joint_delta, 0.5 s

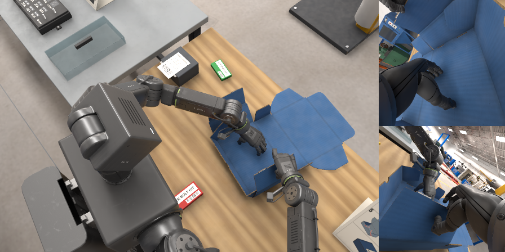R joints 52 52 -75 103 95 -28 -37, 489 -89 935, 13 30 -94, 37 87 33, 22, tips 14 15 90, 14 63 91, 5 36 62, -8 33 55, -18 33 50. L joints 35 27 -60 85 -124 48 160, 491 36 814, 1 -1 -100, -46 89 -1, 68, tips 12 2 104, 17 -78 105, 3 -79 104, -10 -80 102, -23 -81 89. Torso joints 801. Base. Camera 84 -303 2034, 19 40 -90, 86 -51 -4

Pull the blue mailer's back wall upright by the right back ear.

R612460526345597258379490t500506499i501491499m500500498r500500498l500500498 L495492495475503490487498t501497501i500499500m500500501r500500500 T499
